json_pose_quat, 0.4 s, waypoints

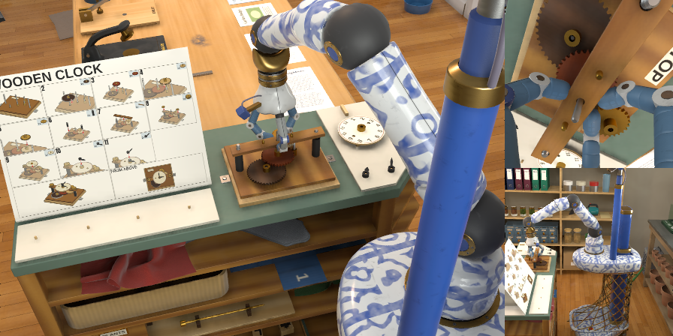R 506 167 980, -12 0 -99, 99 -6 -12, 25, tips 0 -28 134, 13 10 130, -12 10 130. Base. Camera -460 483 1788, 73 -19 -65, -29 -95 -5
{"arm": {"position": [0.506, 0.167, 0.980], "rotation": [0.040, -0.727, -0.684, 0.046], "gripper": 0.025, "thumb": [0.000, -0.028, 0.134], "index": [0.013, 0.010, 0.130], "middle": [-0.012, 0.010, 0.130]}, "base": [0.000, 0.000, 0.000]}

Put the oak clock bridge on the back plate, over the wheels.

{"arm": {"position": [0.504, 0.168, 0.978], "rotation": [0.040, -0.727, -0.684, 0.044], "gripper": 0.009, "thumb": [0.000, -0.023, 0.131], "index": [0.015, 0.009, 0.130], "middle": [-0.015, 0.009, 0.131]}}
